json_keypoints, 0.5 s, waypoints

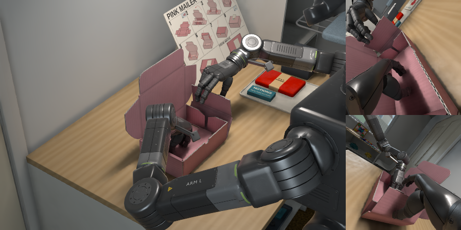R 495 -122 123, 5 54 -84, 8 83 55, 84, tips 15 -3 124, 24 95 125, 6 97 126, -10 40 66, -22 39 59. L 501 19 18, 15 0 -99, -16 99 -2, 42, tips 16 -20 124, 24 -78 125, 7 -77 125, -10 -40 66, -21 -39 60. Base. Camera -302 944 1044, 54 -60 -59, -75 -67 0
{"right": {"points": [488.8, -187.5, 224.0, 490.8, -165.7, 95.1, 499.2, -79.0, 151.7], "thumb": [15.1, -3.2, 124.2], "index": [24.0, 94.8, 125.0], "middle": [6.3, 96.5, 125.5], "ring": [-9.8, 40.4, 65.8], "little": [-21.6, 39.2, 59.3]}, "left": {"points": [483.3, 18.1, 137.0, 495.8, 49.4, 17.7, 505.5, -12.2, 18.9], "thumb": [15.5, -20.2, 124.1], "index": [23.7, -77.7, 125.3], "middle": [6.6, -77.5, 125.4], "ring": [-10.0, -39.9, 66.5], "little": [-21.5, -39.1, 59.8]}, "base": [0.0, 0.0, 0.000]}

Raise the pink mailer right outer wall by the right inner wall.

{"right": {"points": [493.7, -251.8, 232.6, 496.6, -221.8, 109.1, 503.3, -151.7, 154.8], "thumb": [14.9, 5.7, 124.6], "index": [23.4, 87.1, 125.6], "middle": [6.2, 91.0, 125.1], "ring": [-9.8, 40.4, 64.7], "little": [-21.1, 39.2, 58.7]}, "left": {"points": [482.5, 18.9, 120.7, 492.8, 62.8, 1.8, 505.8, -20.4, 2.0], "thumb": [13.3, -5.8, 124.3], "index": [25.3, -90.7, 125.7], "middle": [6.7, -77.4, 125.4], "little": [-21.2, -39.1, 59.9]}, "base": [0.1, -0.1, 0.000]}
